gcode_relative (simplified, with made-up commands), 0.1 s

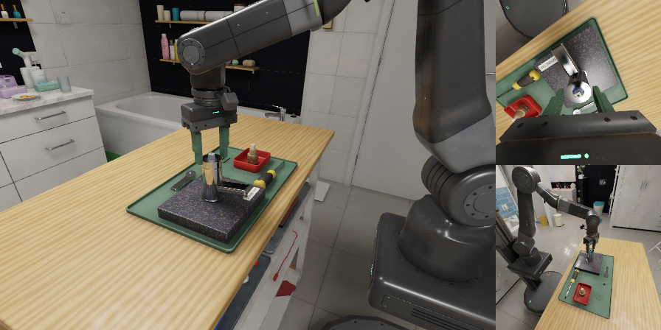R 558 104 148, 0 0 -100, 43 90 0, 55. Base. Camera 240 570 419, 38 -80 -47, -89 -45 3

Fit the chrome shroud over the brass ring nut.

G91 G1 X-0.2 Y0.1 Z4.2
